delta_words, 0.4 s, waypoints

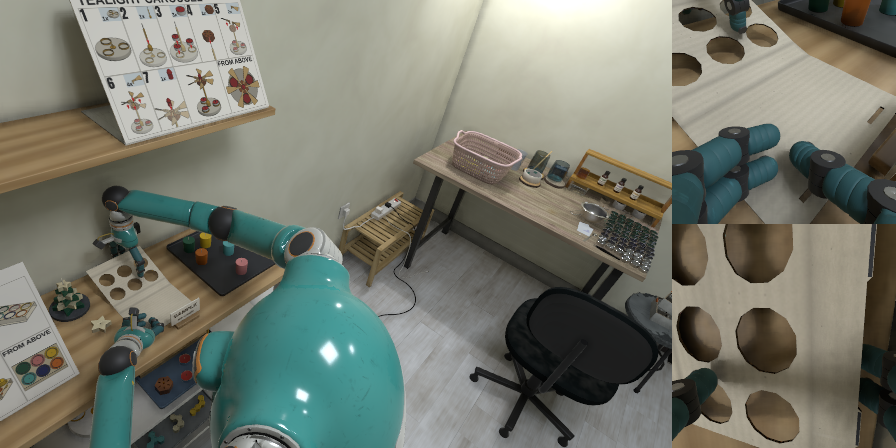R -456 966 937, 4 100 -2, -79 5 61, 85, tips 0 -51 145, 12 51 147, -12 51 147. L -347 984 752, -8 48 87, 100 2 9, 6, tips 0 12 145, 12 -11 147, -12 -11 147. Base. Camera 1807, 11 60 79, 98 -17 0

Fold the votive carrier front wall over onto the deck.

R right 4 down 2 near 2 tipleft 1 close 14t500510500i500494500m500492500 L down 12 near 1 tipnear 1 tipright 1 open 5t500500500i500500501m500490504 B500500500
